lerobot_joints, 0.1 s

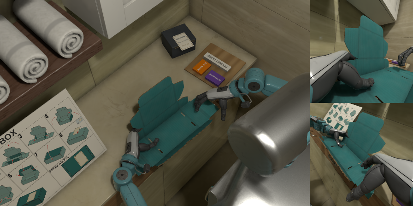R joints -6 42 -5 125 55 -59 9, 370 -215 904, -6 34 -94, 93 36 7, 93, tips 16 -8 124, 21 97 125, 4 102 125. L joints 18 9 -20 74 96 -44 -37, 481 1 876, -6 -87 -49, -88 28 -38, 46, tips 26 -17 124, 21 -78 125, 4 -78 126. Torso joints 362. Base. Camera 30 366 2010, 40 -35 -84, -71 -71 -4
{"right_j1.pos": -5.8, "right_j2.pos": 42.1, "right_j3.pos": -5.4, "right_j4.pos": 125.1, "right_j5.pos": 54.7, "right_j6.pos": -59.4, "right_j7.pos": 9.4, "right_grip.pos": 97, "right_thumb_x.pos": 15.6, "right_thumb_y.pos": -8.2, "right_thumb_z.pos": 124.1, "right_index_x.pos": 20.7, "right_index_y.pos": 97.3, "right_index_z.pos": 125.2, "right_middle_x.pos": 3.9, "right_middle_y.pos": 102.2, "right_middle_z.pos": 125.5, "left_j1.pos": 18.0, "left_j2.pos": 8.7, "left_j3.pos": -19.8, "left_j4.pos": 74.2, "left_j5.pos": 95.6, "left_j6.pos": -44.4, "left_j7.pos": -36.6, "left_grip.pos": 48, "left_thumb_x.pos": 26.2, "left_thumb_y.pos": -16.7, "left_thumb_z.pos": 123.5, "left_index_x.pos": 21.0, "left_index_y.pos": -78.4, "left_index_z.pos": 125.0, "left_middle_x.pos": 4.4, "left_middle_y.pos": -78.0, "left_middle_z.pos": 125.5, "t1.pos": 362.3, "forward.pos": 0.0, "left.pos": 0.0, "turn_left.pos": 0.0}

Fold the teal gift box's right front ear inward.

{"right_j1.pos": -7.4, "right_j2.pos": 36.7, "right_j3.pos": -10.4, "right_j4.pos": 131.1, "right_j5.pos": 43.9, "right_j6.pos": -57.1, "right_j7.pos": 8.9, "right_grip.pos": 74, "right_thumb_x.pos": 14.6, "right_thumb_y.pos": 4.8, "right_thumb_z.pos": 124.2, "right_index_x.pos": 20.7, "right_index_y.pos": 84.3, "right_index_z.pos": 125.2, "right_middle_x.pos": 3.9, "right_middle_y.pos": 90.2, "right_middle_z.pos": 125.5, "left_j1.pos": 17.8, "left_j2.pos": 7.9, "left_j3.pos": -19.3, "left_j4.pos": 72.1, "left_j5.pos": 95.8, "left_j6.pos": -44.3, "left_j7.pos": -41.3, "left_grip.pos": 61, "left_thumb_x.pos": -8.7, "left_thumb_y.pos": -4.5, "left_thumb_z.pos": 118.5, "left_index_x.pos": 21.4, "left_index_y.pos": -77.1, "left_index_z.pos": 124.8, "left_middle_x.pos": 4.4, "left_middle_y.pos": -78.2, "left_middle_z.pos": 125.6, "t1.pos": 360.9, "forward.pos": 0.0, "left.pos": 0.0, "turn_left.pos": 0.0}
